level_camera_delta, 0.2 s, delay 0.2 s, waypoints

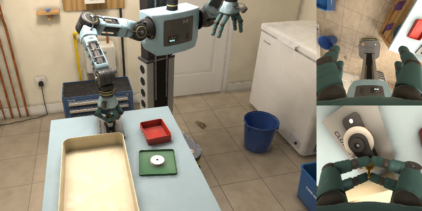R -220 791 1182, 0 100 0, 97 0 -24, 0, tips 19 -5 108, 19 9 108, -19 6 108, -19 -8 108. L 310 438 1376, 0 100 0, -84 0 -54, 112, tips 19 66 131, 19 -66 131, -19 -66 131, -19 66 131. Base. Camera 859, 0 52 86, 100 0 0

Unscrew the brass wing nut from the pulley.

R502500501500450500500t500500500i500499499m500499499r500501499 L501500501500500500500 B500500500
